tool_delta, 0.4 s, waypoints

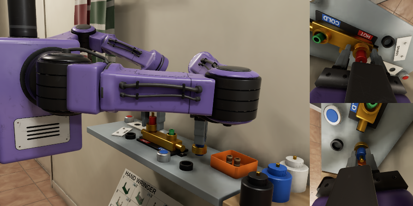R 143 281 837, 0 100 0, 35 0 94, 24. L 0 284 985, -1 100 0, -78 -1 63, 55. Base. Camera 347, 1 21 98, 100 -3 0

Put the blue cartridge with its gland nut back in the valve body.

R501500497500500498490 L500500488500500498500 B500500500
